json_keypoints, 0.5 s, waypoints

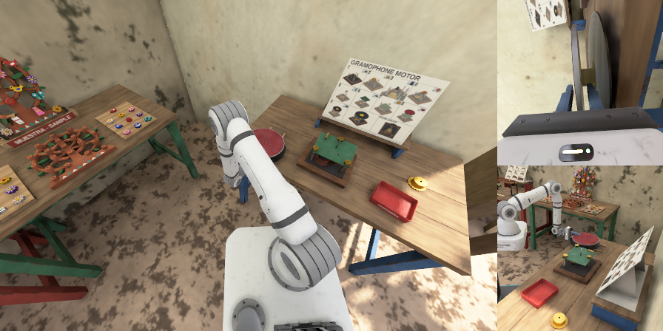R 598 72 50, 80 -60 0, 0 1 -100, 26. Base. Camera -4 147 741, 58 -2 -81, -4 -100 0
{"arm": {"points": [502.2, 144.0, 50.2, 598.0, 71.6, 73.2, 598.2, 71.8, 27.3]}, "base": [0.0, 0.0, 0.000]}

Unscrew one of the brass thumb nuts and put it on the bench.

{"arm": {"points": [454.5, 179.5, 57.2, 550.2, 107.1, 80.2, 550.4, 107.3, 34.3]}, "base": [0.3, 0.0, 0.000]}
